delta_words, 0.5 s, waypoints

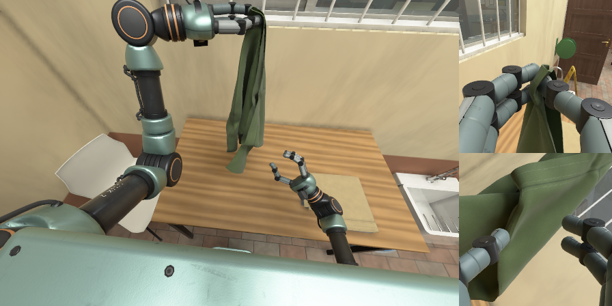R 183 509 311, -69 -37 62, 57 -81 16, 50, tips 0 -34 145, 12 33 147, -12 33 147. L 50 134 438, 97 3 24, 24 -1 -97, 0, tips 0 7 146, 12 -4 147, -12 -4 147. Base. Camera 831, 0 83 56, 100 0 0

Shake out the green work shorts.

R left 9 up 1 away 1 tipaway 15 cw 11 tipright 6 open 1t500500500i500500500m500500500 L right 17 up 3 ccw 4t500475485i500520489m500520489 B500500500
